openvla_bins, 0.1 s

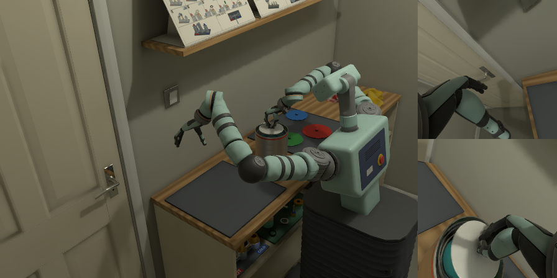R 294 -62 1978, 3 87 49, -82 -25 51, 7, tips 12 28 104, 21 47 105, 5 49 105. L -67 16 1580, 6 86 50, 99 -1 -11, 81, tips 13 10 103, 18 -89 104, 3 -90 105. Base. Camera 1168, -6 -86 -50

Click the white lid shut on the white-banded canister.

129 134 131 128 128 128 0 128 128 128 128 128 128 128 128 128 128 128 128 128 128 128 255 128 128 128 128 128 128 128 128 128 128 128 128
